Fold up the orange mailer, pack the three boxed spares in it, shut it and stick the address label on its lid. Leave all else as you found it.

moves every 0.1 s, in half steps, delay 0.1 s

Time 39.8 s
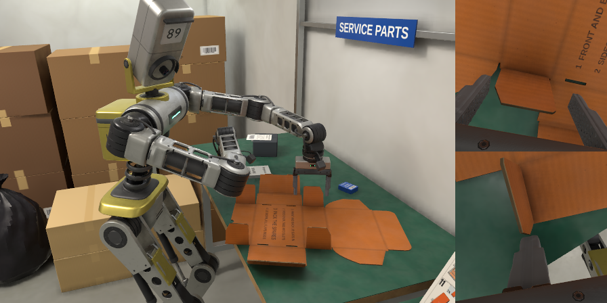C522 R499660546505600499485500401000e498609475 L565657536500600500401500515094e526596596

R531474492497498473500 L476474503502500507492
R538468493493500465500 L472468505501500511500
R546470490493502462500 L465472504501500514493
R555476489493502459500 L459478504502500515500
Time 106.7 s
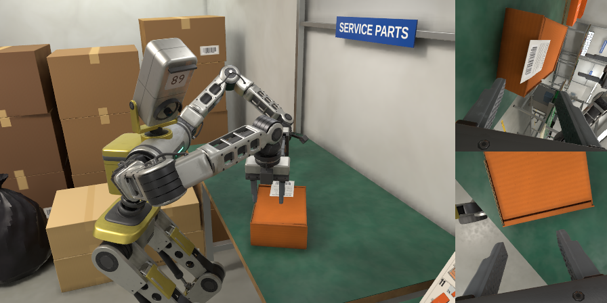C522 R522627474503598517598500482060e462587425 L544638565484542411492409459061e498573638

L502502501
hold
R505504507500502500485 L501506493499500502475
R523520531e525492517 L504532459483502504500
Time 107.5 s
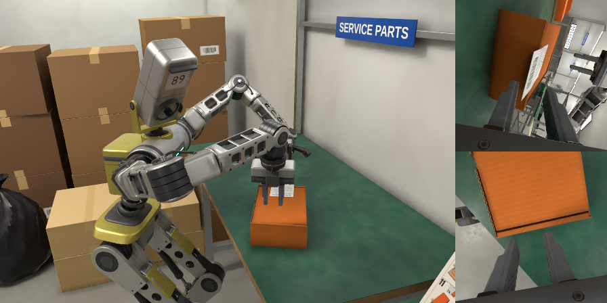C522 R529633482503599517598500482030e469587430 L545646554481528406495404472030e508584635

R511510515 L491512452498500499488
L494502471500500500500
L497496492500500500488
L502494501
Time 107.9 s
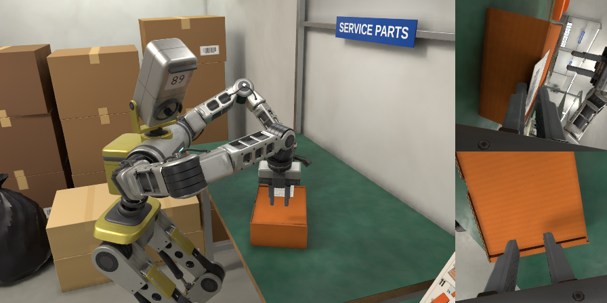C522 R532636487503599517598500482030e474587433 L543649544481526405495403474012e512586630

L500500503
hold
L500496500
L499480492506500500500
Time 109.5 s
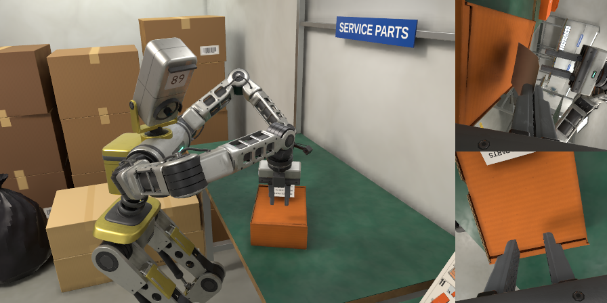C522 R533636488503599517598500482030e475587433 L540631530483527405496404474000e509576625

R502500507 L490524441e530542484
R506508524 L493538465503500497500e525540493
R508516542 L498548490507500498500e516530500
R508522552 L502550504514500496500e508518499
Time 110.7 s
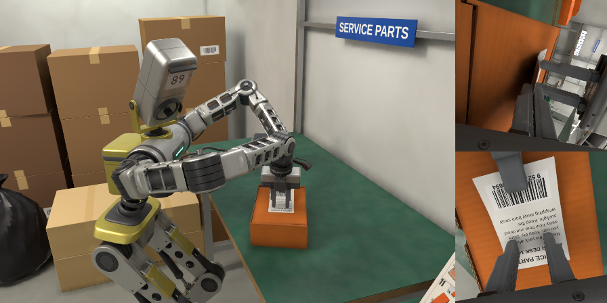C522 R535648504503599517598500483030e484590442 L538645519484537409494407463000e516585621

hold
hold
L500496500500500500513
L499492504
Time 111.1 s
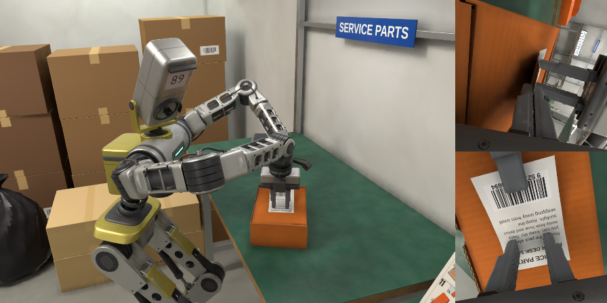C522 R535648504504598517598499482030e484590442 L538645518484537409494407463000e516585621

L503490524
L510492552502500501497e481478518
L513494570e475476529
L514494578503502500490e471482539
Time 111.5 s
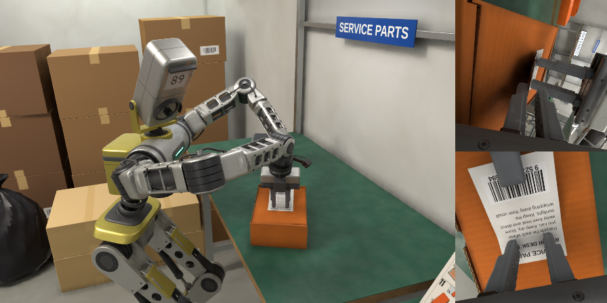C522 R536648504504598518598499483029e484590442 L539643523484537409494407463010e514583623

R500512494 L514502581507502498500e471480533
L514508584507500498500e472476523
L509526556506500500500e489494512
L506546521
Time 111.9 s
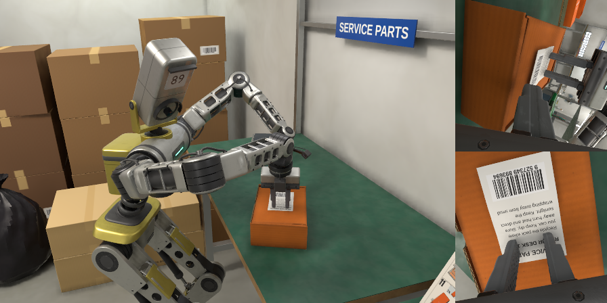C522 R536648504504598517599499483030e484590442 L542643540484541410493409460000e508578630

L500548494
R500512497 L497536482
R501512508 L498518485
R504512522
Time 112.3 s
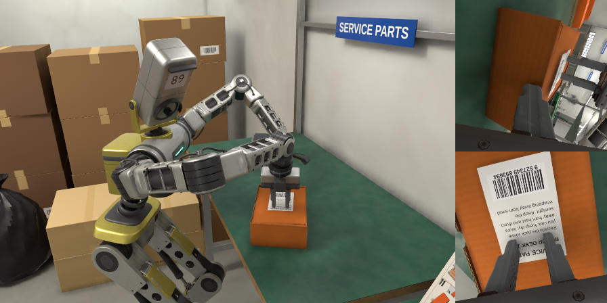C522 R536648504504598518598499483030e484590442 L542652542484542410493409459000e511582629

R507512538 L501502498
R507512546
R506512548
R506512548
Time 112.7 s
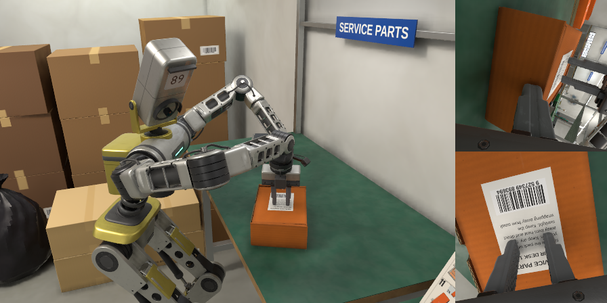C522 R537648509504599515598499481030e487589446 L542652541484542410493409459000e511583629

R506512548e519498533
R506512548
R506512548
R504504541504496501503 L500500500500500500512
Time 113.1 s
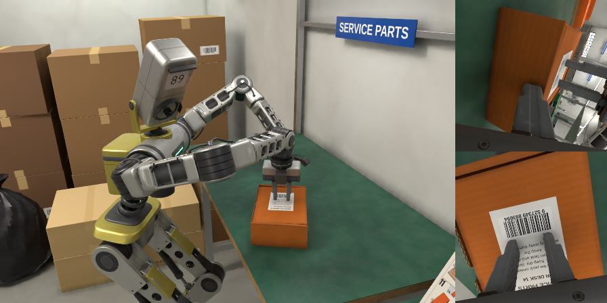C522 R538648517504599515598499481030e491588453 L542652541484542410493409459000e511583629

R497468516504496501503 L502490515
R490430481504498501506 L504474532500500500520
R479424433 L503468545
R468452403502500501507 L503470548500500500512e472484529
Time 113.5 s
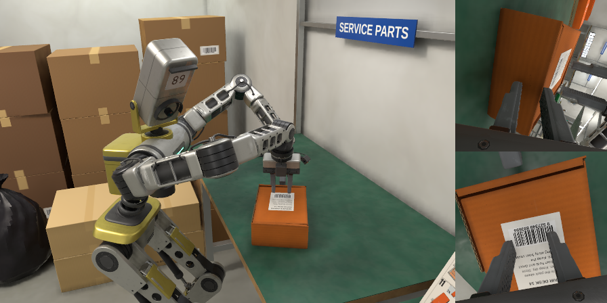C522 R538641519503598517598500483039e490585454 L542650545484542411493409459024e509581631

R463470390 L503472548e473488527
R462472389500500500507 L503472548500500500513e474482517
R462472389 L503470548e474480514
R462474389499500502507 L504470546500500500512
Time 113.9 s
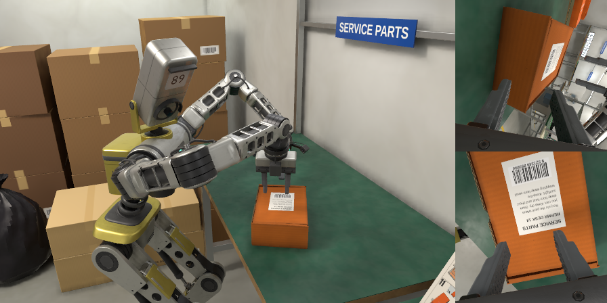C522 R531633497504598518598500482053e477584437 L543644555485542411493409459049e503577636

R463474390 L503472548
R466474399 L503474545e482478500
R477484435 L502484528
hold
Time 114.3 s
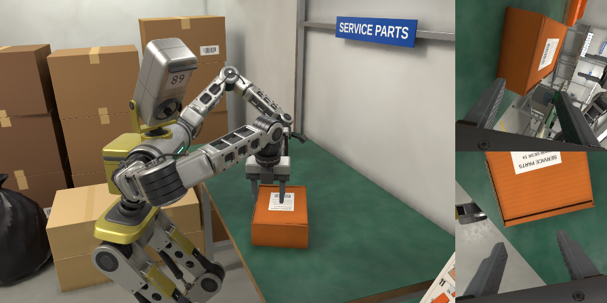C522 R523627474503598517598500482060e463588425 L543638565485542410493409459061e498573639

R501500498
hold
hold
hold
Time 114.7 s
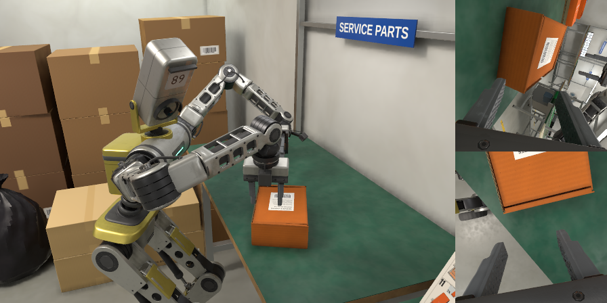C522 R522626471503598517598500482060e461588424 L544637566485542411493409459061e498572638

L500500500
hold
hold
hold
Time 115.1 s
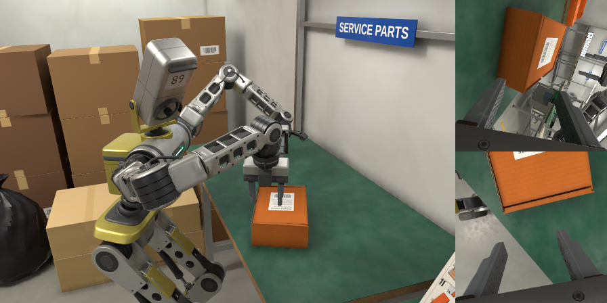C522 R522626471503598517598500482060e461588424 L544637566485542411493409459061e498572638

hold
hold
hold
hold
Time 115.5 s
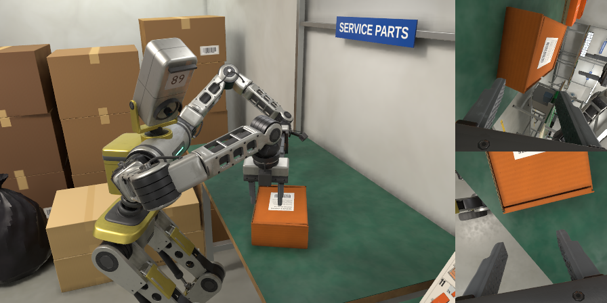C522 R522626471503598517598500482060e461588424 L544637566485542411493409459061e498572638

done
